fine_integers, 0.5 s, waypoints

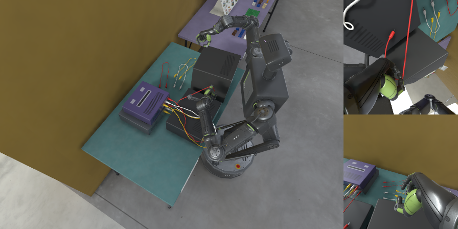R 381 -338 413, 21 37 -91, 87 -50 -1, 11, tips 17 29 106, 17 66 108, 6 44 74, -10 40 66, -21 39 59. L 290 -95 291, -37 -90 21, 8 20 98, 0, tips 17 -40 108, 19 -51 108, 7 -45 63, -10 -43 56, -22 -42 51. Base. Camera 483 800 1391, 5 -51 -86, -100 -9 0
38099,-33813,41323,-24831,-14298,-5468,1080,1704,2896,10648,1729,6588,10814,592,4363,7376,-965,4032,6580,-2143,3881,5943,28962,-9544,29136,13370,-2665,-3286,0,1684,-3983,10769,1916,-5146,10787,681,-4474,6285,-1031,-4323,5576,-2210,-4196,5068,0,0,0

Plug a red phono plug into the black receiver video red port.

38024,-33815,41353,-24827,-14291,-5473,1099,1656,2864,10635,1699,6556,10804,574,4411,7360,-967,4037,6562,-2082,3868,5905,24696,-4595,23398,13487,-2420,-2933,0,2014,-5964,9318,2340,-3445,9586,680,-4453,6308,-1071,-4263,5562,-2156,-4164,5090,9,-10,-7
